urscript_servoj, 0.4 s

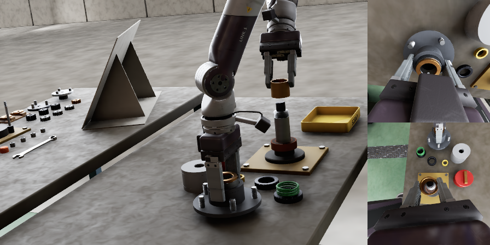R joints -30 30 30 98 90 34 35, 378 142 196, -2 64 -77, 100 3 0, 43. L joints 33 56 26 68 0 29 -41, 450 439 50, 1 0 -100, -15 -99 0, 74. Torso joints 777. Base. Camera 115 1550 520, 33 -90 -27, -94 -31 -12
servoj([-0.5266, 0.5235, 0.5195, 1.7152, 1.5727, 0.5959, 0.6135]) # right
rq_move(139) # right
servoj([0.5691, 0.9790, 0.4588, 1.1907, 0.0059, 0.5022, -0.7210]) # left
rq_move(55) # left
set_torso([0.777])
set_base([0.000, 0.000, 0.0000])

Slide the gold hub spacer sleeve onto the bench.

servoj([-0.3230, 0.3762, 0.7217, 1.8342, 1.7547, 0.6288, 0.3276]) # right
rq_move(168) # right
servoj([0.5694, 0.9639, 0.4591, 1.2008, 0.0066, 0.5055, -0.7218]) # left
rq_move(85) # left
set_base([0.000, 0.000, -0.0001])
